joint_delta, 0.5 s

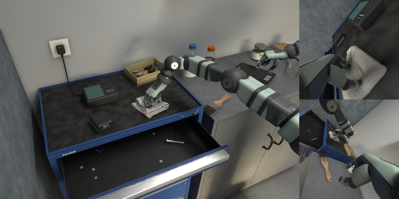R joints 108 45 111 130 67 8 -44, 436 -38 269, 23 22 -95, 67 67 32, 18, tips 13 18 104, 13 61 106, 5 37 63, -8 34 55. L joints 105 4 -9 28 64 -60 27, 614 426 146, 0 -5 -100, 8 -100 5, 29, tips 13 -11 104, 13 -68 105, 6 -37 62, -8 -34 55. Torso joints 702. Camera -87 864 806, 68 -41 -61, -51 -86 0

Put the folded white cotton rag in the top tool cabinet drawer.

R500499500498500500499500t500500500i500500500m500500499r500500500 L496500494498492491505493t500495500i500505501m500500500r500500500
